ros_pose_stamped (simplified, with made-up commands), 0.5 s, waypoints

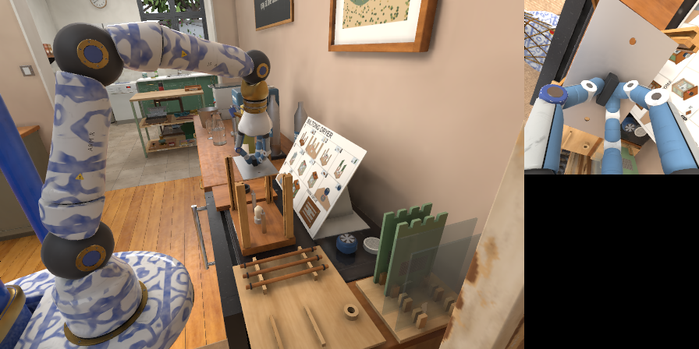R 458 222 246, -1 18 -98, 100 0 -1, 6, tips 0 -18 146, 6 5 144, -5 5 145. Base. Camera 303 -471 539, 21 87 -44, 96 -27 -6
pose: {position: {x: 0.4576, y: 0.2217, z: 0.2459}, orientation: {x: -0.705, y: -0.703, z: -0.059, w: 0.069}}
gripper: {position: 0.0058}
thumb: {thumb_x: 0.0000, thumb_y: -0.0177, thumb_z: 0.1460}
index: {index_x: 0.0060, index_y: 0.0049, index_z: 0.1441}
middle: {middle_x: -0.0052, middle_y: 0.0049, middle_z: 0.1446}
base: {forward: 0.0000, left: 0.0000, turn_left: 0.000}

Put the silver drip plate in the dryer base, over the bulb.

pose: {position: {x: 0.4599, y: 0.2214, z: 0.1452}, orientation: {x: -0.706, y: -0.702, z: -0.055, w: 0.074}}
gripper: {position: 0.0000}
thumb: {thumb_x: 0.0000, thumb_y: -0.0026, thumb_z: 0.1380}
index: {index_x: -0.0088, index_y: -0.0051, index_z: 0.1333}
middle: {middle_x: 0.0105, middle_y: -0.0061, middle_z: 0.1327}
base: {forward: 0.0000, left: -0.0001, turn_left: 0.000}
